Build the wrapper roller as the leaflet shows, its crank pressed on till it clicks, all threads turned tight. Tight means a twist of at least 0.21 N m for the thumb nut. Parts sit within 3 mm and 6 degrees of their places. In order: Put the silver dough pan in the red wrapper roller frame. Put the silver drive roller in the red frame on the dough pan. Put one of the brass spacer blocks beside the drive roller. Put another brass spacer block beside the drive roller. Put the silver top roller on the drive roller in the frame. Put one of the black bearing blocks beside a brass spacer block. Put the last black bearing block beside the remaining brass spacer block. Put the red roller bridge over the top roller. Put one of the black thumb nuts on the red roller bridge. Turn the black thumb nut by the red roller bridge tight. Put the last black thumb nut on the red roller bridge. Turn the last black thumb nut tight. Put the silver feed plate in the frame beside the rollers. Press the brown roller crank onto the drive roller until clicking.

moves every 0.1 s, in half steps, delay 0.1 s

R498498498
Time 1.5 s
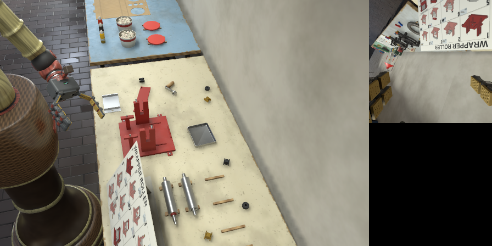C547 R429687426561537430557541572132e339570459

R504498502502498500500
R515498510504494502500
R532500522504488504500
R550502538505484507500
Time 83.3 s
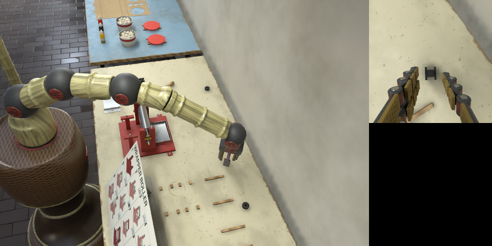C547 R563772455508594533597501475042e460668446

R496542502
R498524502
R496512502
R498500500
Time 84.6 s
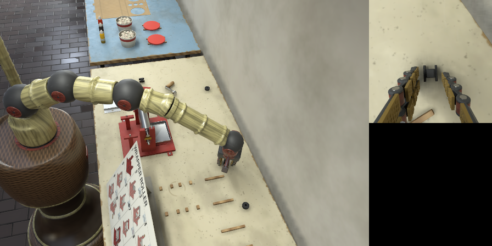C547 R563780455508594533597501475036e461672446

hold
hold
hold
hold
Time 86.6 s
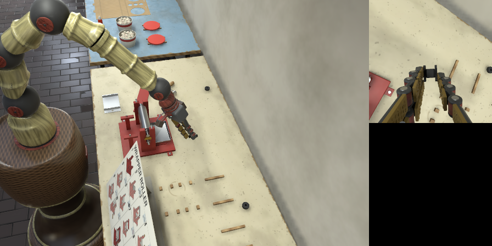C547 R513739464544590501562470427024e400607462

R391450520519532510500
R389454520521530512500
R387460520521530514500
R391468520521530514500
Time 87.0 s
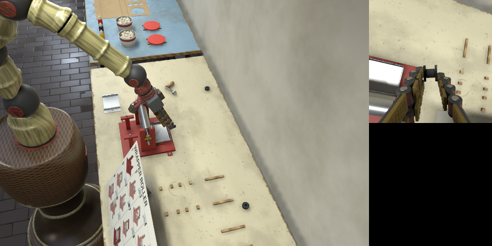C547 R489729468540592504544485411024e377599463

R407490518519528512500
R428512514515522512500
R455532509509512509500
R477542504506506505500
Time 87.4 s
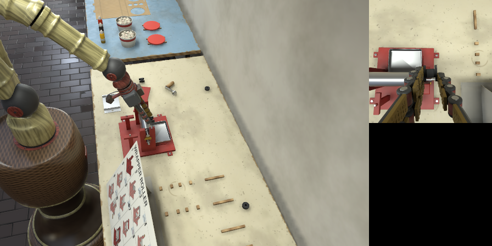C547 R470729472534594508527498404024e367597463

R490536499
R494522497
R496508498
hold
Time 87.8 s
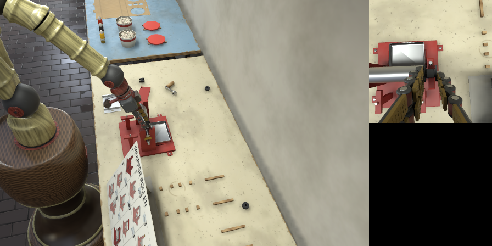C547 R469736472533594509525500403024e370599463

hold
hold
hold
R500498496
hold
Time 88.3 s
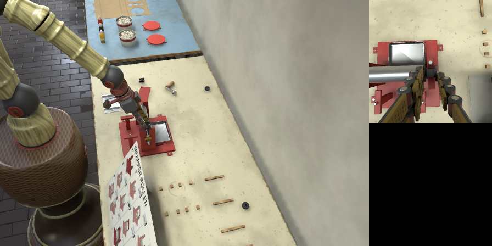C547 R469736472533594509525500403024e370599463

hold
hold
R498500500
R498502500500502500500
R498504500
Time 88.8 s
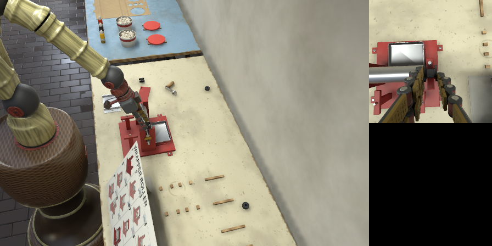C547 R469736472533594509525500403024e371599463

R498506498
R498508498
R498508498
R498508500
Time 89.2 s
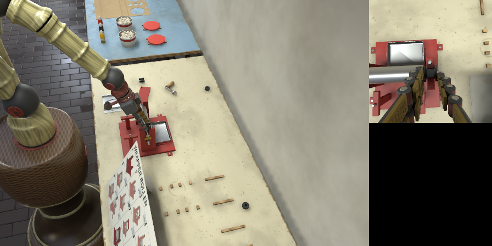C547 R469739472533594508525500403024e373599463

R498508500
R498508498
R498508498
R498508498
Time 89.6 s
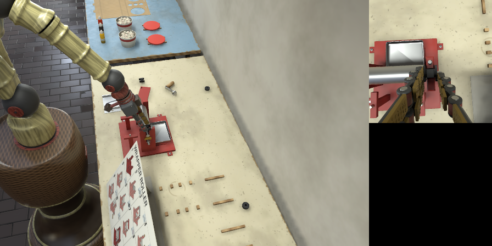C547 R469741472533594508525500403024e374600463

R498508498
R498508498
R496508500
R496508500
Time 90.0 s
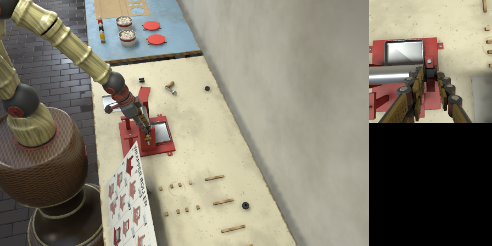C547 R469743472533594508525500403024e376601463

R498508498
R500506498
hold
R498498498
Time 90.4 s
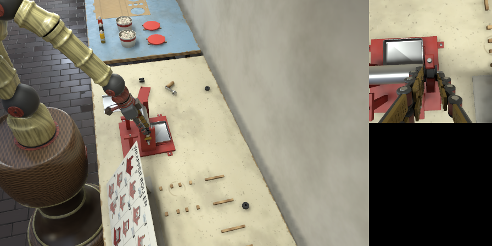C547 R469745472533594508525500403024e377601463

hold
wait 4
R498498500500500500512
hold
hold
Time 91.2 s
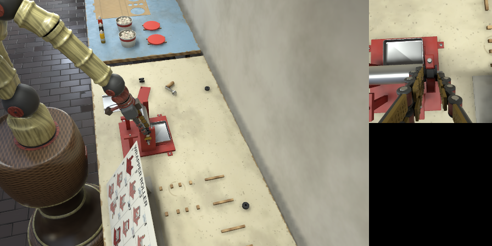C547 R469745472533594508525500403024e377601463

hold
hold
hold
R498496498
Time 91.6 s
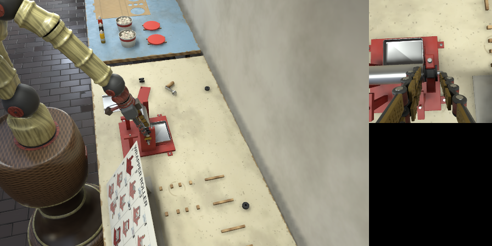C547 R469745472533594508525500403036e377601463

hold
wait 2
R498486502
R497470506
R496450520
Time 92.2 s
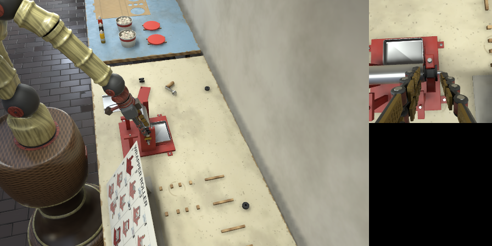C547 R469743472533594508525500403037e375600463

R492438537500500500506
R490432557500498498500
R487436577502498498500
R486454593504498500500
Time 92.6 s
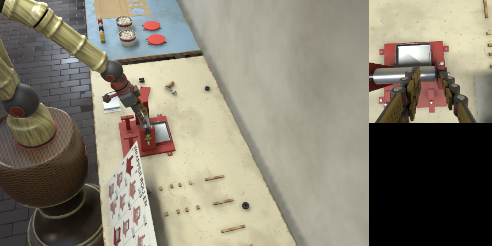C547 R467731482534594508525500403037e365597464

R485474603506498501500
R482498609510496501500
R482510613512496501500
R481516617512496503500
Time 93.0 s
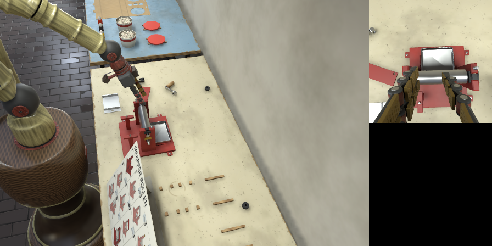C547 R464727505533593513527503404042e366596466

R479518616512496503500
R479518616512496501500
R477518616512496501500
R479520616512496501500
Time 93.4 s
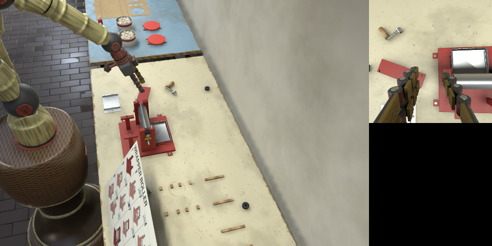C547 R460731531532593519528510405043e373598474

R479524614510496503500
R482530611
R480538608502498500500
R480546604496498500500
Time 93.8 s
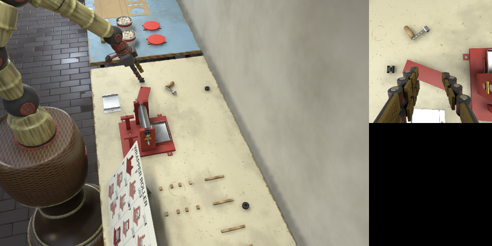C547 R456737556531592523530514406043e381603487

R481552602492500499500
R481556601492500499500
R481558599490500499500
R484556593490500499500
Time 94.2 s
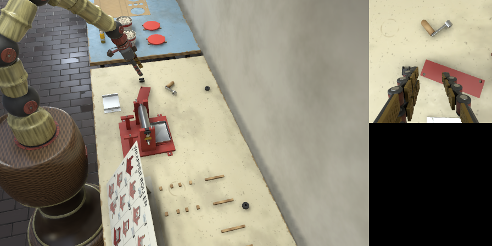C547 R452749578531594516530507405043e387614507

R485556581492500499500
R487552561496500500500
R491542541498500498500
R496528520
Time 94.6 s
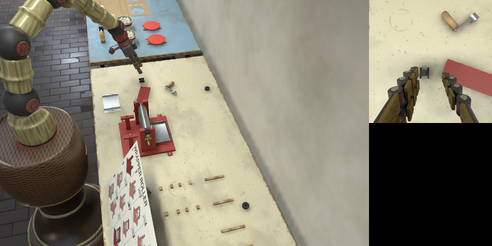C547 R450761595532594510529500404043e390624522

R498516504500500500500
R498506498
hold
R498498498
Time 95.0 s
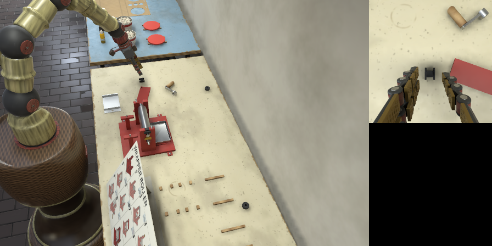C547 R449765597532594509529499404043e390626524

hold
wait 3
R498494496
hold
hold
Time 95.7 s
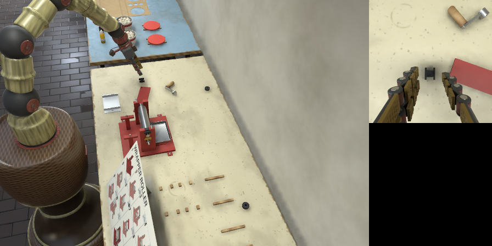C547 R449764597532594509529499404043e390626523

hold
R498506498
R498518500500504500500
R496536500500506500500
R496546502502506500500
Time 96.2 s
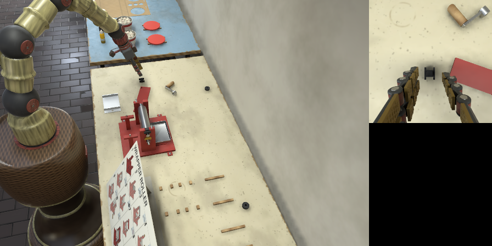C547 R449768597532594508527499404043e391629526

R496548500
R498540498500502498500
R498526498
R498514498
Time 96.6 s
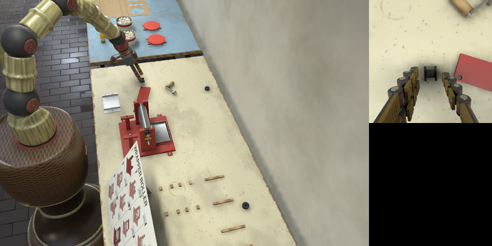C547 R449778597533594508525499403042e393635529

hold
hold
hold
R498496498500500500473
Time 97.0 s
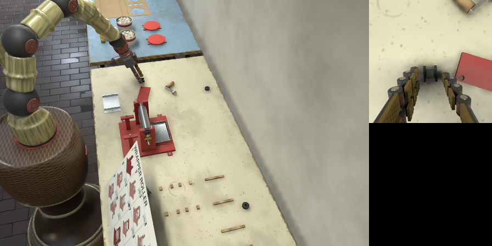C547 R449780597533594508525499403043e393636530

hold
hold
hold
hold
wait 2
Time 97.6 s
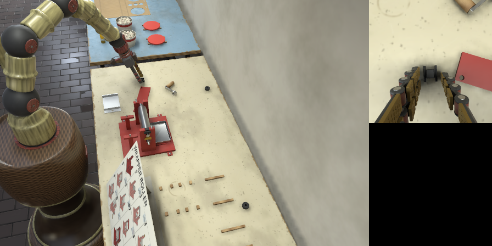C547 R449780597533594508525499403031e393636530

hold
hold
hold
hold
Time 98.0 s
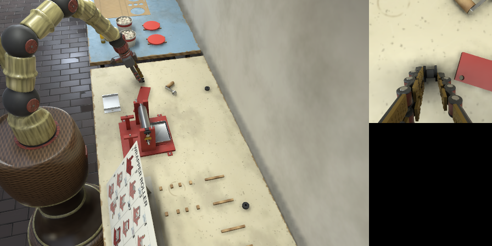C547 R449780597533594508525499403024e393636530

hold
R498490496
R499480494502500500500
R500462484504500500500
